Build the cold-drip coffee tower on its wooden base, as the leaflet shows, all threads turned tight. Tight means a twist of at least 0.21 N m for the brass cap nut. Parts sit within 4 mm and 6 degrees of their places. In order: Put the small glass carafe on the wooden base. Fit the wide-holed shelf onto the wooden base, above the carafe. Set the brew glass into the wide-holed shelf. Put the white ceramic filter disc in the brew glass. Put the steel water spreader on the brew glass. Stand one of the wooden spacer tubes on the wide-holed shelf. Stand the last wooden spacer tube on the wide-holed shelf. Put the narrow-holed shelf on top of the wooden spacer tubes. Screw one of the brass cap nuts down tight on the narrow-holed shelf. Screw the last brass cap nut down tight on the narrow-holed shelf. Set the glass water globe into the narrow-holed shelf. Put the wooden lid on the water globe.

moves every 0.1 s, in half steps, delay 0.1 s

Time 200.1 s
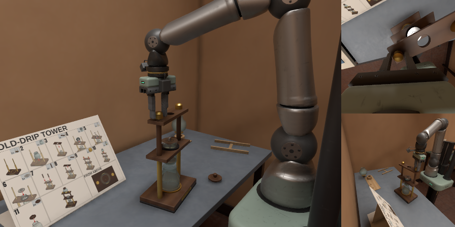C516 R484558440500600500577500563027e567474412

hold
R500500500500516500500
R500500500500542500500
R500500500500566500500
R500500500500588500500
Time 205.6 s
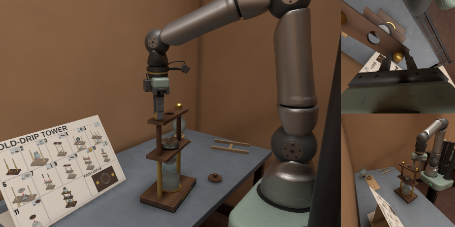C516 R484559440500600500534500406038e567474412

R500500500500398500500
R500500500500396500500
R500500500500396500500
R500500500500398502500
R500500502500398502500
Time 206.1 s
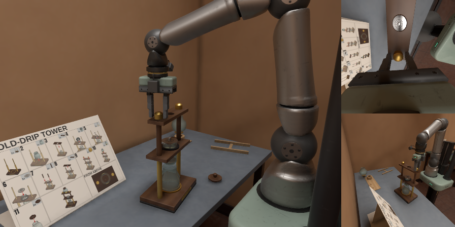C516 R484559440500600500597500477038e566474412

R500500500500398500500
R500500500500400500500
R500500500500422500500
R500500500500448500500
R500500500500474500500
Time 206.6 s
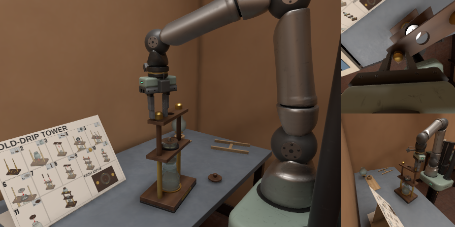C516 R484559440500600500582500558038e567474412

hold
hold
hold
R500500500500500500477
hold
hold
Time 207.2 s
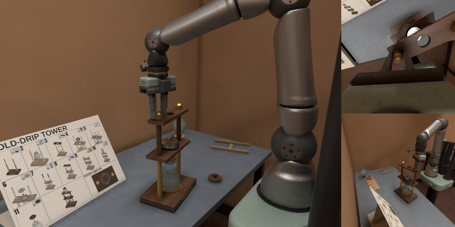C516 R484559440500600500577500563027e567474412

hold
R500500500500514500500
R500500500500540500500
R500500500500568500500
R500500500500588500500
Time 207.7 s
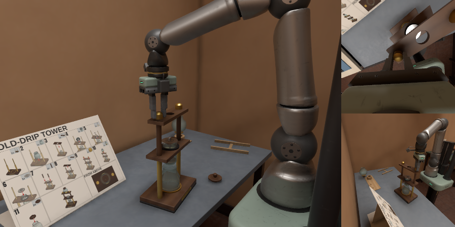C516 R484559440500600500589500545026e567474412

R500500500500598500500
R500500500500602500500
R500500500500604500500
R500500500500604500500
R500500500500602500500
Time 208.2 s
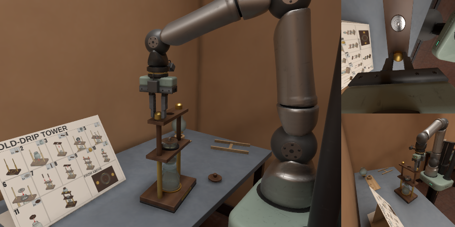C516 R484559440500600500589500454026e567474412

R500500500500602500500
R500500500500604498500
R500500500500604498500
R500500500500604500500
R500500500500602500500
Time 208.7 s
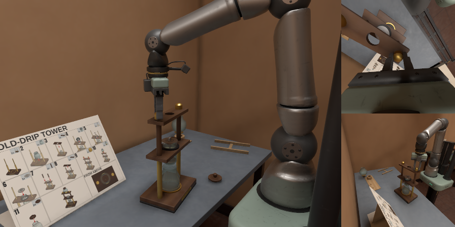C516 R484559440500600500510500401026e567474412

R500500500500602500500
R500500500500604500500
R500500500500604500500
R500500500500602500500
R500500500500604500500
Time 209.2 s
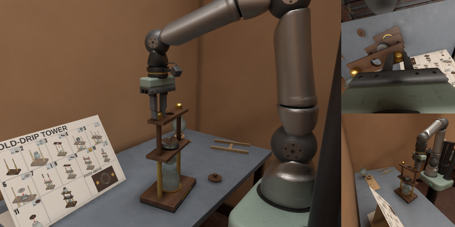C516 R484559440500600500423500436026e567474412

R500500500500604500500
R500500500500602500500
R500500500500602500500
R500500500500602500500
R500500500500604500500
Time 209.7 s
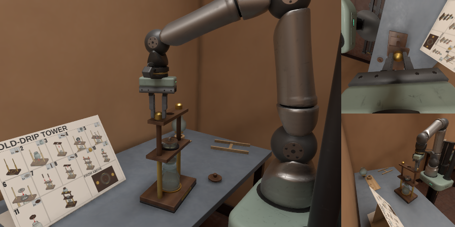C516 R484559440500600500404500529026e566474412

R500500500500604500500
R500500500500602500500
R500500500500590500500
R500500500500566500500
R500500500500538500500
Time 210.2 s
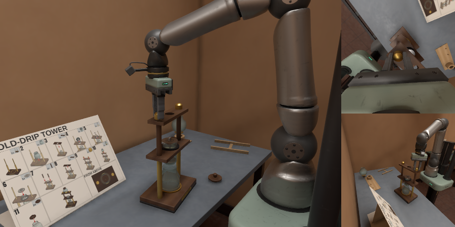C516 R484559440500600500464500593026e566474412

R500500500500516500500
hold
hold
R500500500500500500512
hold
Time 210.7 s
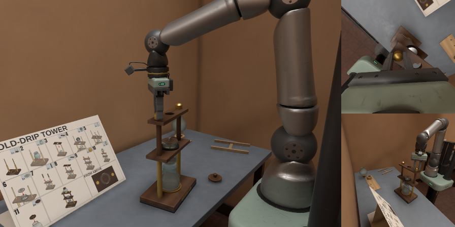C516 R484559440500600500475500597026e566474412

hold
hold
R500500500500496500500
R500500500500472500500
R500500500500446500500
R500500500500422500500
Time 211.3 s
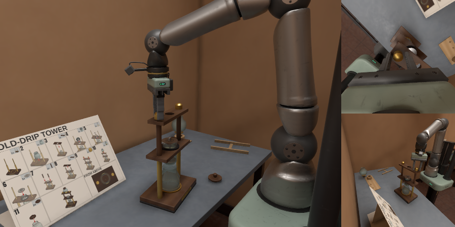C516 R484559440500600500467500594038e566474412

R500500500500404500500
R500500500500398500500
R500500500500398500500
R500500500500398500500
R500500500500396500500
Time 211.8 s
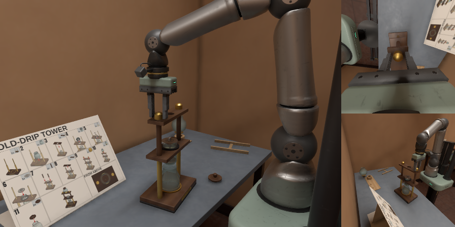C516 R484559440500600500406500535038e566474412

R500500500500396500500
R500500500500398500500
R500500500500398500500
R500500500500398500500
R500500500500396500500
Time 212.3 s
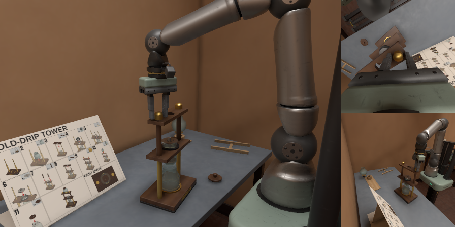C516 R484559440500600500419500441038e567474412

R500500500500396500500
R500500500500398500500
R500500500500398500500
R500500500500396500500
R500500500500398500500
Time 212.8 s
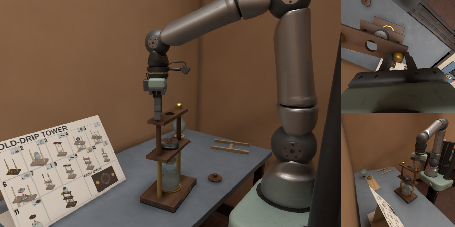C516 R484559440500600500505500400038e567474412

R500500500500398500500
R500500500500398500500
R500500500500396500500
R500500500500396500500
R500500500500398500500
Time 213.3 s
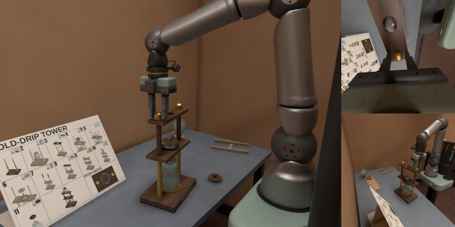C516 R484559440500600499586500449038e566474412

R500500500500398502500
R500500500500398502500
R500500500500402500500
R500502500500422500500
R500500500500448500500
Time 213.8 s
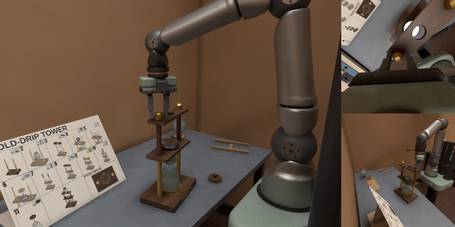C516 R484559440500600500591500542038e566474412

R500500500500474500500
R500500500500492500500
hold
hold
R500500500500500500477
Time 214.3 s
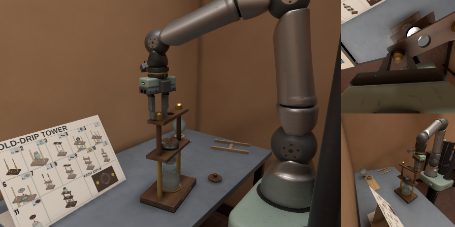C516 R484559440500600500577500563038e566474412

hold
hold
hold
R500500500500506500500
R500500500500528500500
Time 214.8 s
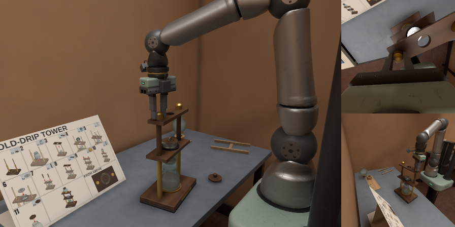C516 R484559440500600500578500563027e567474412

R500500500500554500500
R500500500500578500500
R500500500500594500500
R500500500500602500500
R500500500500602500500
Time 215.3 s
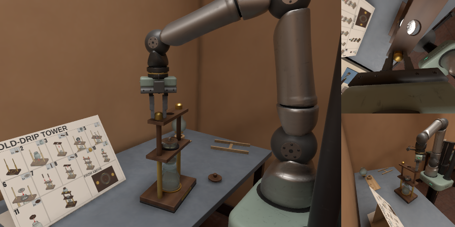C516 R484559440500600500600500501027e567474412

R500500500500602500500
R500500500500602500500
R500500500500602498500
R500500500500604498500
R500500500500604500500
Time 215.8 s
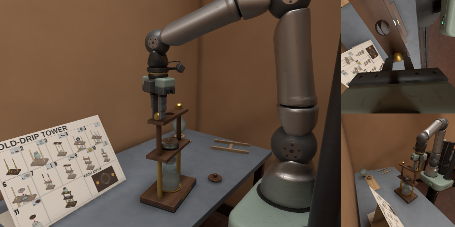C516 R484559440500600500557500417027e567474412

R500500500500602500500
R500500500500602500500
R500500500500604500500
R500500500500604500500
R500500500498602500500
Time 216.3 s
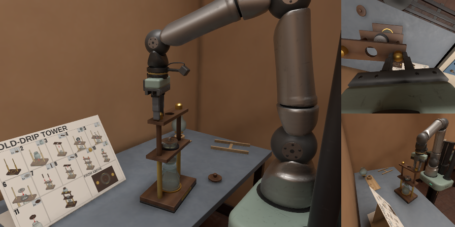C516 R484559440500600500462500408027e567474412

R500500500498602500500
R500500500498604500500
R500500500498604500500
R500500500498602500500
R500500500500602500500
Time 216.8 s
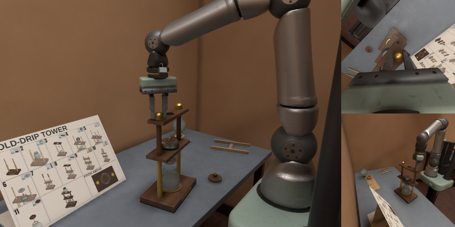C516 R484559440500600500402500481027e566474412

R500500500500604500500
R500500500500604500500
R500500500500602500500
R500500500500602500500
R500500500500600500500
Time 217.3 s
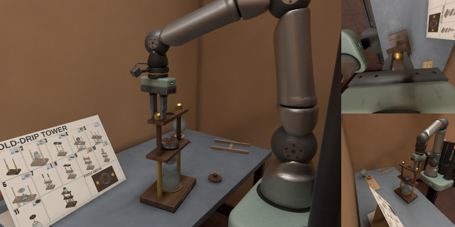C516 R484559440500600500430500571027e566474412

R500500500500578500500
R500500500500552500500
R500500500500526500500
hold
hold
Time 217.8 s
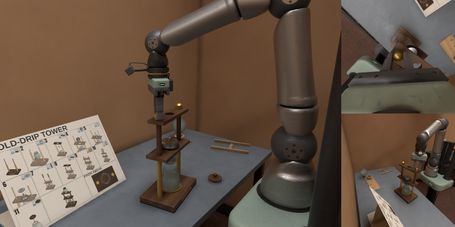C516 R484559440500600500475500597027e566474412

R500500500500500500511
hold
hold
hold
R500500500500496500500
R500500500500472500500
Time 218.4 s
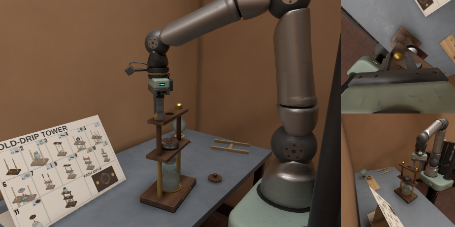C516 R484559440500600500475500597038e566474412

R500500500500446500500
R500500500500422500500
R500500500500404500500
R500500500500398500500
R500500500500398500500
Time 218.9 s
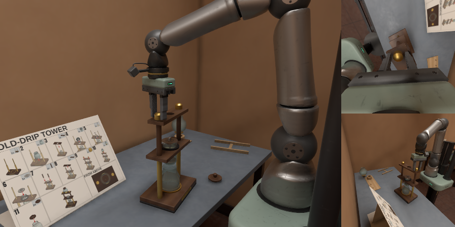C516 R484559440500600500426500568038e566474412

R500500500500398500500
R500500500500398500500
R500500500500398500500
R500500500500396500500
R500500500500396500500
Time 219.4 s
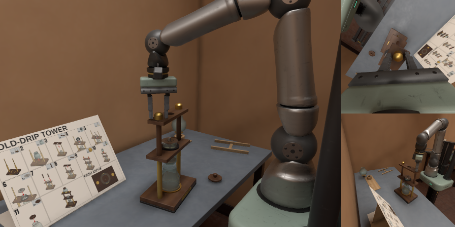C516 R484559440500600500403500477038e567474412

R500500500500398500500
R500500500500398500500
R500500500500398500500
R500500500500398500500
R500500500500396500500
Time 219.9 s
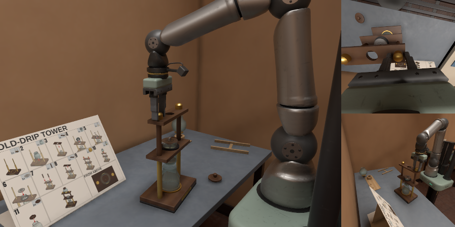C516 R484559440500600500466500406038e567474412

R500500500500396500500
R500500500500398500500
R500500500500398500500
R500500500500398500500
R500500500500396500500
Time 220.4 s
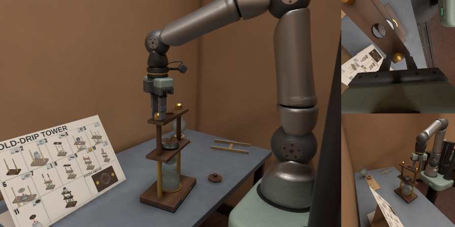C516 R484559440500600499560500420038e566474412

R500500500500396500500
R500500500500398502500
R500500500500398502500
R500500500500396500500
R500500500500402500500
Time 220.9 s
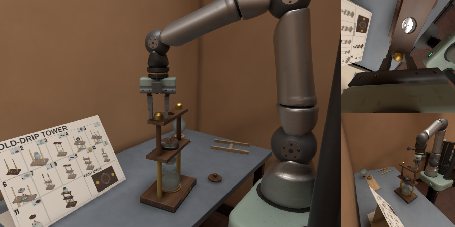C516 R484559440500600500600500506038e567474412

R500500500500424500500
R500500500500448500500
R500500500500474500500
R500500500500492500500
hold
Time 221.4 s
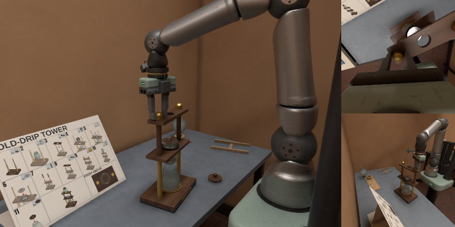C516 R484559440500600500578500563038e566474412

hold
R500500500500500502477
hold
hold
hold
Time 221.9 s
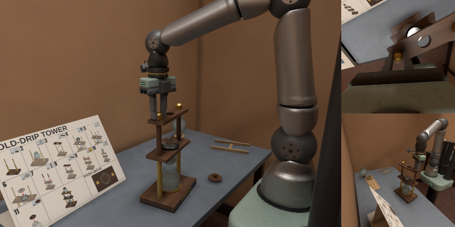C516 R484559440500600500577501563027e567474412

R500500500500516500500
R500500500500542500500
R500500500500566498500
R500500500500588498500
R500500500500600500500
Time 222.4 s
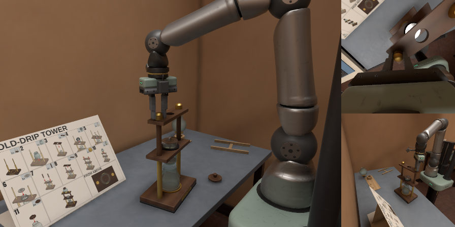C516 R484559440500600500592500538026e567474412

R500500500500602500500
R500500500500602500500
R500500500500604498500
R500500500500604498500
R500500500500602500500
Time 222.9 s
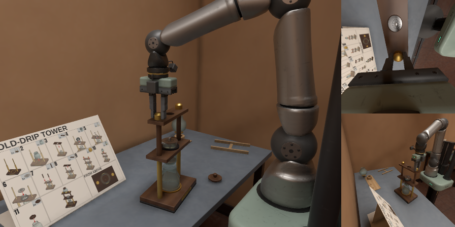C516 R484559440500600500584500445026e567474412

R500500500500602500500
R500500500500602498500
R500500500500602500500
R500500500498604500500
R500500500498604500500
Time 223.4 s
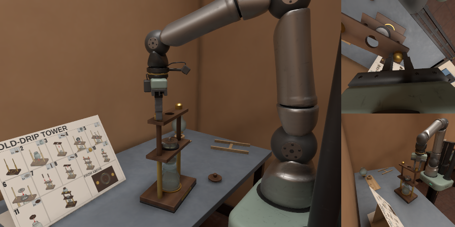C516 R485559440500600500501500400026e567474412

R500500500500602500500
R500500500500604500500
R500500500498604500500
R500500500498602500500
R500500500500602500500
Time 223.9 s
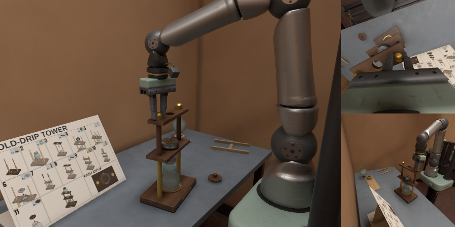C516 R484559440500600500417500445026e566474412

R500500500500604500500
R500500500500604500500
R500500500500602500500
R500500500500602500500
R500500500500604500500
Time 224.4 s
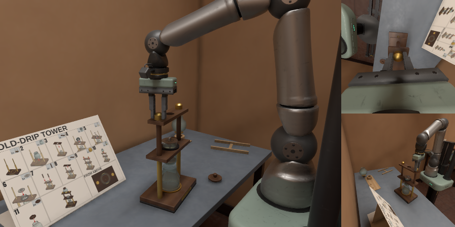C516 R484559440500600500408500538026e566474412

R500500500500604500500
R500500500500588500500
R500500500500564500500
R500500500500540500500
hold
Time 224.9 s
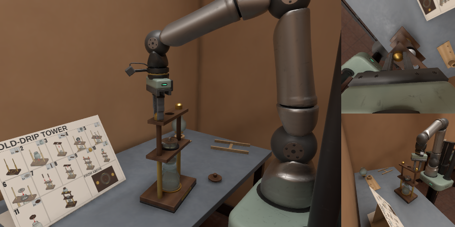C516 R484559440500600500468500595026e566474412

hold
R500500500500500500500
hold
R500500500500500500512
hold
hold
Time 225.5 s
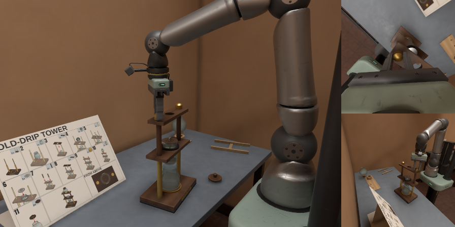C516 R484559440500600500475500597038e566474412

hold
R500500500500486500500
R500500500500460500500
R500500500500434500500
R500500500500412500500
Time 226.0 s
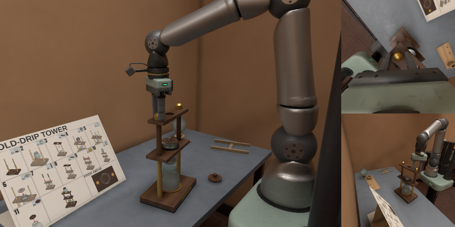C516 R484559440500600500456500590038e566474412

R500500500500402500500
R500500500500400500500
R500500500500400500500
R500500500500398500500
R500500500500398500500
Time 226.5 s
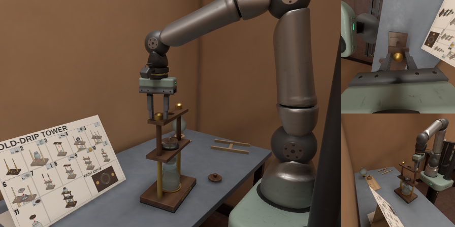C516 R484559440500600500401500517038e566474412

R500500500500398500500
R500500500500398500500
R500500500500398500500
R500500500500398500500
R500500500500398500500
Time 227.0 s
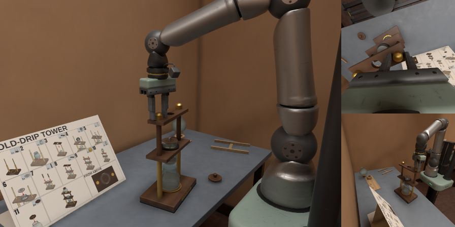C516 R484559440500600500431500428038e566474412

R500500500500400500500
R500500500500400500500
R500500500500398500500
R500500500500398500500
R500500500500398500500
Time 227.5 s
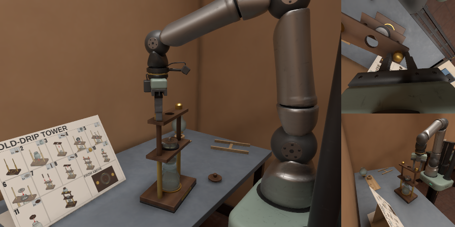C516 R484559440500600500521500402038e566474412

R500500502500398500500
R500500502500398500500
R500500500500400500500
R500500498500400502500
R500500500500398502500
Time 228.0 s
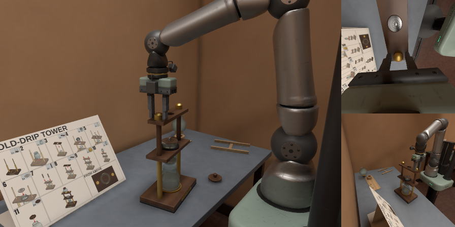C516 R484559440500600500592500462038e566474412

R500500500500398500500
R500500500500398500500
R500500500500398500500
R500500500500398500500
R500500500500412500500
